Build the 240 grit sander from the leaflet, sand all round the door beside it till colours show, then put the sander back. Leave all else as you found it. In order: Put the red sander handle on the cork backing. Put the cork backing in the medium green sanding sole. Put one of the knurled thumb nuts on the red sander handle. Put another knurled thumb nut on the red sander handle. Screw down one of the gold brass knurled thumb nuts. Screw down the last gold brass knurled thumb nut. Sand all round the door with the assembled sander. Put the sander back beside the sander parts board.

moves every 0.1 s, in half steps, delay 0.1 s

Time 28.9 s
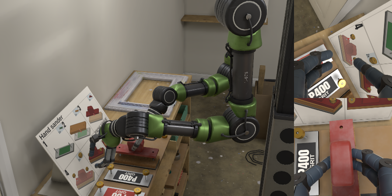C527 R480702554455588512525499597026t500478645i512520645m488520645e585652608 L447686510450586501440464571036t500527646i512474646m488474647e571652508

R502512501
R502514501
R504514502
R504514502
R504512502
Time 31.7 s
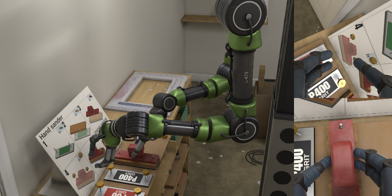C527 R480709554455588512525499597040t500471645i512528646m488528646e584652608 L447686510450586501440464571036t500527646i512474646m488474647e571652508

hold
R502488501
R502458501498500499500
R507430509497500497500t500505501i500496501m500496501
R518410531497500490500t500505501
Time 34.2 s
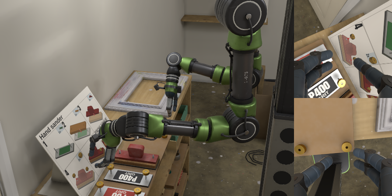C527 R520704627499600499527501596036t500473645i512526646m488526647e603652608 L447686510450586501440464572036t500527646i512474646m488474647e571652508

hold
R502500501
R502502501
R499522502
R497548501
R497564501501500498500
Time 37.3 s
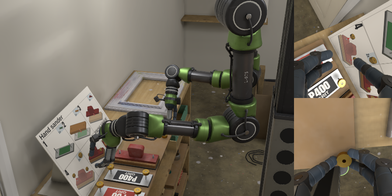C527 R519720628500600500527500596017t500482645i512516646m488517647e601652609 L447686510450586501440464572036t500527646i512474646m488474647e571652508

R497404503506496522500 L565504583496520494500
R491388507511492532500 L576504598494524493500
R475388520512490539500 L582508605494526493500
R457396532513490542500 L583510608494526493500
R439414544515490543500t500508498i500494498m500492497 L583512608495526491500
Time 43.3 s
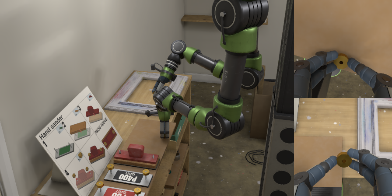C527 R502686640455588513518494598017t500482645i512516646m488517647e603652607 L510719600500600500501500600016t500516645i512483646m488483646e559652512

R486502466500496494500 L501468498
R471506434500492489500 L499438491500498500500
R455508399501488483500 L495412470500492500500
R447506381499486480500i500495498m500491497 L489404442500488500500
R441502370500484478500t500508498i500494498 L482414413500486500500
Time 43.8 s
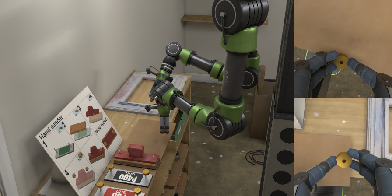C527 R496687627461592511512493599017t500482645i512516646m488517647e599652611 L510708596500600500498500600016t500516645i512483646m488483646e561652509

R441500365500482478500t500509497i500493498m500490496 L477428391500484500500
R439498365498482478500t500510497 L475446377500484500500
R439498365498482478500 L472460372499482502500
R439498365498482478500 L472476368499484502500
R441500365496482477500 L471488369497484501500
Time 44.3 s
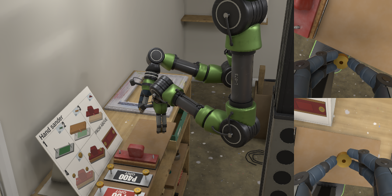C527 R485688603474596508500492600016t500482645i512516646m488516646e586652613 L505697576500600501488499599016t500516645i512483646m488483646e569652500

R441502365496482479500 L475500377498484499500
R440506367496482479500 L479512392498486499500
R440514367496482479500 L485524416498488499500
R443522371495482481500 L487534441497490501500
R448536384495482481500 L495538465
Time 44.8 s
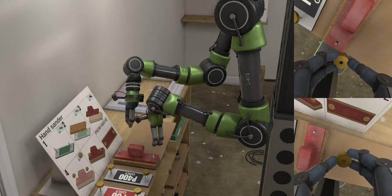C527 R471690573490599504486495599016t500482645i512516646m488516646e558645606 L500700553500600501477500597016t500516645i512483646m488483646e581650497

R457548405494484482500 L498536484
R472556432495486487500 L500526494
R484558459494490489500
R492552482
R499544493
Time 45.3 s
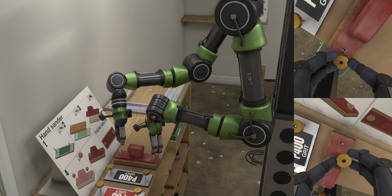C527 R465700559500600501477499597016t500482645i512516646m488516646e545638600 L499705550500600500476500597016t500516645i512483646m488483646e582650498

R501528498
Rt500508497i500495498m500491497
Rt500506498i500496499m500493498
hold
hold
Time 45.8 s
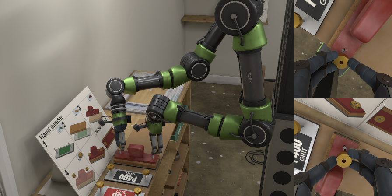C527 R465705559500600500476500597017t500482645i512516646m488516647e543637599 L499705550500600500476500597016t500516645i512483646m488483646e582650498

hold
hold
R503498503 L503498503
hold
R503498503 L503498503
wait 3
R499500502 L500500500
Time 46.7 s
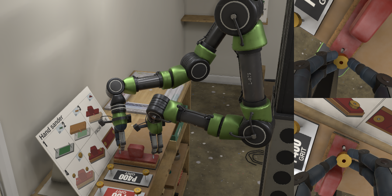C527 R465705559500600500476500597017t500482645i512516647m488517647e543637599 L499705551500600500476500597016t500516645i512483646m488483646e582650497

R497502501 L497502501
R494504500 L496504500
R494504500 L494504500
R493504501 L494504500
R493504501 L494504500
R496508500 L496506500
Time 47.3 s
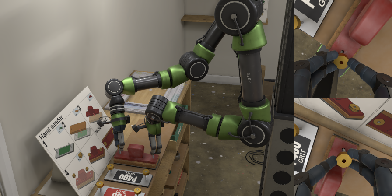C527 R463706559500600500476500597017t500482645i512516647m488517647e541636599 L498706551500600500476500597016t500516645i512483646m488483646e581650498

R498510499 L499510502
R502512501 L502512501
R502512501 L502514501
R504512502 L502514501
R502512501 L502514501
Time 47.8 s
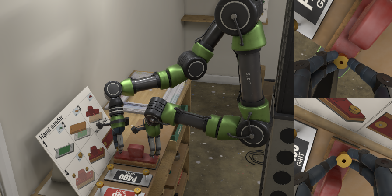C527 R463709559500600500476500597017t500482645i512516647m488517647e540635598 L497708551500600500476500597016t500516645i512483646m488483646e581650499

R502512501 L502514501
R502512501 L502512501
hold
R504504502 L504504502
hold
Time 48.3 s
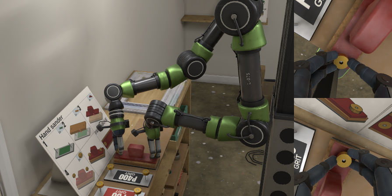C527 R462711559500600500476500597017t500482645i512516647m488517647e539634598 L497711550500600500476500597016t500516645i512483646m488483646e580650499

hold
R502502501500516500500t500508497i500494498m500491497 L504500502502518501500
R502502501500536500500t500509497 L504500502502536501500
R502500501500564500500t500510497i500493498m500490497 L504500502500564500500
R501500503500586500500i500494498 L504500502500586500500
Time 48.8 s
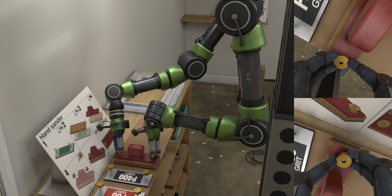C527 R462711559500600500483500599016t500482645i512515646m488516647e541635599 L497711550499600500483500599015t500516645i512483646m488483646e580650499

R501500503500600500500 L504500500500602500500
R501500503499608502500 L504500500501608498500
R502500501499610502500 L504500500501610498500
R500500500499606502500t500508497i500496499m500493498 L504500500501606498500t500494498i500505498m500506498
R500500500499580502500t500503499i500499499m500498499 L504500500501578498500t500498499i500502499m500502499
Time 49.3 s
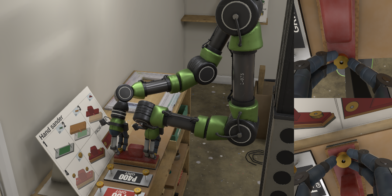C527 R462711559501600500553499585016t500482645i512515646m488516647e554643600 L498711550499600500554500584015t500516645i512483646m488484646e568652504

R500500500498544504500t500499500i500501500m500501500 L502500501t500501500i500499500m500499500
R500502500499504502500t500497500i500502500m500502500 L502502501498504499500t500502500i500498500m500498500
R503504499499472502500t500496500i500503500m500502500 L501504503498470499500t500503500i500497500m500497500
R503502499500432500500t500495500i500504500m500503500 L501506503500430500500t500504500i500497500m500497500
R504500500500396500500t500497500i500504500m500503500 L499502502500396500500t500503500i500497500m500497500
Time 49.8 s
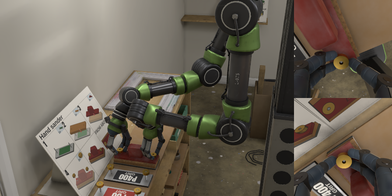C527 R462712559500600500569500572021t500480645i512517646m488519647e555643600 L498711550500600500570500572020t500518645i512481646m488481646e566652505

R503498499500372500500m500504500 L500500500500372500500
R503498497497362501500t500502500i500499500m500501500 L500498500502362501500m500499501
R503498499496358500500t500501500i500500501m500498499 L502498501501358503500t500497500i500502500m500502500
R505498498496364498500t500504499i500497499m500494498 L499498502501364503500t500498501m500502501
R504496500496400498500t500508498i500494498m500491498 L498496504503400503500t500497501i500504501m500505500
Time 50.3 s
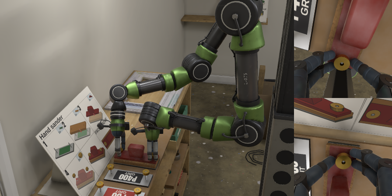C527 R462712559500600501494499600025t500478645i512520646m488521647e543637599 L497712550501600499495501600025t500521645i512478646m488479646e578651500

Rt500509497i500492498m500491498 Lt500501500
R503496499498492499500i500493498 L501496503503492503500i500504500m500504500
R502496501500528500500t500507498i500493498m500494498 L504498502501528503500t500497499i500501499m500502499
R502498501500570500500i500493498m500494498 L504498502499570502500t500493498i500503498m500504498
R502498501500604500500 L504498502500604500500t500494499i500502499m500503499
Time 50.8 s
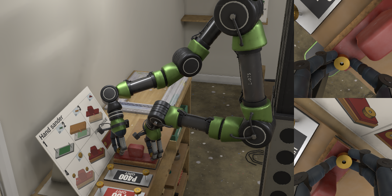C527 R463712559500600500458500591016t500483644i512517646m488516646e535631597 L497712550500600500459500591021t500520645i512482647m488482647e582650497

R502498501500628500500m500493498 L504498502500628500500t500494499i500504499m500503499
R502498501500638500500 L504498502502638501500t500494498i500506498m500503499
R500496500499642502500t500508497 L504498502503642499500t500494498i500507498m500504499
R500496500498636504500t500506498i500495499m500495499 L502498501501636498500t500495498i500506498
R499496497498600506500t500502500i500498500m500499500 L501496503501602498500t500499500i500502500m500501500
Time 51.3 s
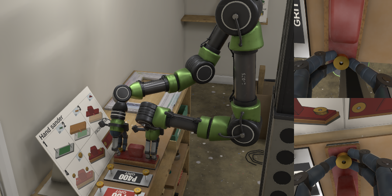C527 R462712560502600501538498592016t500482644i512516646m488515646e550641600 L498712550499600500538501592017t500516645i512481646m488484646e572652503

Rt500499500i500501500m500501500 L503496503t500501500i500499500m500499500
R501498498498508504500t500498500i500502500m500502500 L501498503501510498500t500503500i500497500m500497500
R503498499499472502500t500497500i500503500m500503500 L502498501499472497500t500504500i500496500m500496500
R504498500500430500500 L502498501500430500500
R504498500500396500500t500499500 L502498501500396500500i500499500
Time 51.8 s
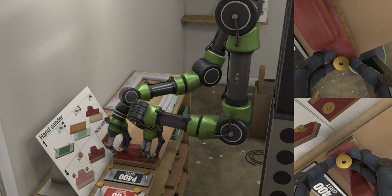C527 R462712559500600500566500575022t500480645i512520646m488518646e554643600 L498712550500600500566500575024t500520645i512478647m488480646e567652505

R503498499500374500500t500499500i500501500m500503500 L502500501500374500500t500503500m500498500
R503496499498362499500t500498501m500501500 L499498502500364500500t500501500m500499500
R503496499498358499500t500499501m500501500 L499498502502360501500i500502500m500501500
R503496499496364498500t500502501i500496500m500496500 L499498502501364503500t500496500i500504500m500504500
R505498498496400498500t500504500 L501498503503400503500i500505500
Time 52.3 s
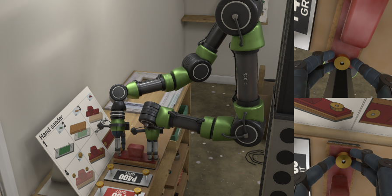C527 R462712559500600501484499599025t500478645i512521646m488520646e539634598 L497712550501600499485501599027t500522645i512478647m488479646e580650499

Rt500504500i500496500m500496500 L501496503t500496500i500505500m500504500
R504498500498492499500t500501500i500500499m500499500 L501496503503492503500t500499500i500501500m500501500
R502498501500528500500t500504499i500497499m500497499 L502498501501528503500t500496499i500503499m500503499
R501498503500570500500t500508497i500494498m500494498 L504498502499570502500t500492497i500506498m500506498
R499498502500604500500t500509496i500493498m500493497 L504500502500604500500i500507498m500507498
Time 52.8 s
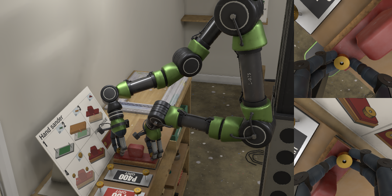C527 R463712559500600500458500591019t500481645i512518646m488518647e535631597 L497712550500600500459500591020t500519645i512482647m488482646e582650497

R501498503500628500500t500508497i500493498m500493498 L504498502500628500500
R500498500499638502500t500508497i500493498m500493498 L504498502500638500500
R500496500499642502500t500505499i500496499m500495499 L504498502501642498500
R501496498498634504500t500506498i500495499 L504498502501634498500t500493498i500506498
R501496498497598503500t500507498m500494498 L504496502501598498500t500492497i500507498m500507498
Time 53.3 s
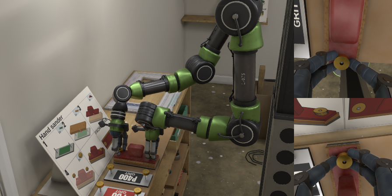C527 R462712560501600501547498588016t500483645i512516646m488516646e553642600 L497712550499600500548501588017t500517645i512483646m488484646e569652504

Rt500508497i500493498m500493498 L504496502501556498500t500491497
hold
R503496499499508502500t500507498i500494498m500494498
Rt500505498i500496498m500495498 L502498501t500495498i500505498m500505498
hold
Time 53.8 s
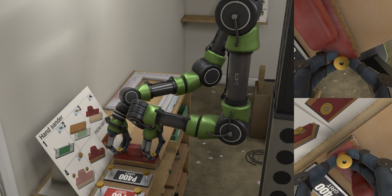C527 R462712559500600499573500568016t500483645i512516646m488516646e556644600 L498712550500600500574500567016t500517644i512483646m488484646e565652506

hold
Rt500503499i500498499m500498499 L502498501500502500500t500497499i500502499m500502499
Rt500501500i500500501m500500501 L502498501500500500500t500499500i500500501m500500501
R504496502500486500500t500499500i500501500m500501500 L502496501500486500500t500501500i500498500m500498500
R504494500500466500500t500497500i500503500m500503500 L502496501500464500500t500502500i500497500m500497500
R504496500500428500500t500496500i500504500m500504500 L501496503500428500500t500503500i500496500m500496500
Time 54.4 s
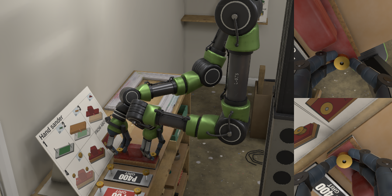C527 R462712559500600499571500570019t500481645i512518646m488517647e556644600 L498712550500600500572500570020t500519645i512482647m488482647e566652505

R504496500500396500500i500503500 L499498502500396500500t500503500i500497500m500497500
R504498502500372500500m500502500 L501498503500374500500m500497500
R503498499498362499500t500501500i500499500m500500499 L502498501502362501500t500500501i500501500m500501500
R503496499498358499500t500501500i500499500m500499500 L502498501501358503500i500501500m500501500
R503496497496364498500t500503500i500496500m500496500 L500498500501364503500t500497500i500504500m500504500
